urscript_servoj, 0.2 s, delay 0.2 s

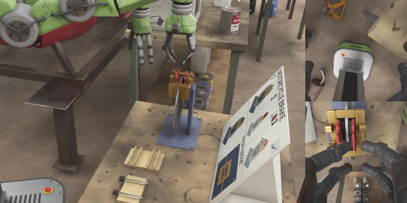R joints 0 43 57 9 53 -138 -102, 669 -196 1069, 1 0 -100, -91 42 -1, 12, tips 19 -14 146, 18 14 147, -18 14 147, -18 -14 147. L joints -16 15 72 20 128 136 -117, 585 55 984, -1 0 -100, 15 -99 -1, 126, tips 18 74 147, 18 -74 147, -18 -74 147, -18 74 147. Torso joints 734. Base. Camera 381 -1192 1520, 18 84 -51, 98 -19 3
servoj([-0.0050, 0.7565, 0.9871, 0.1579, 0.9168, -2.4123, -1.7883]) # right
rq_move(230) # right
set_thumb([0.019, -0.014, 0.146]) # right
set_index([0.018, 0.014, 0.147]) # right
set_middle([-0.018, 0.014, 0.147]) # right
set_ring([-0.018, -0.014, 0.147]) # right
servoj([-0.2822, 0.2641, 1.2586, 0.3483, 2.2394, 2.3820, -2.0390]) # left
rq_move(0) # left
set_thumb([0.018, 0.074, 0.147]) # left
set_index([0.018, -0.074, 0.147]) # left
set_middle([-0.018, -0.074, 0.147]) # left
set_ring([-0.018, 0.074, 0.147]) # left
set_torso([0.734])
set_base([0.000, 0.000, 0.0000])

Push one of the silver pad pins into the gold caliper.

servoj([-0.0048, 0.7647, 0.9736, 0.1596, 0.9133, -2.4074, -1.7921]) # right
set_thumb([0.019, -0.015, 0.147]) # right
servoj([-0.2819, 0.2707, 1.2504, 0.3473, 2.2420, 2.3788, -2.0370]) # left
set_base([-0.083, 0.000, -0.0017])
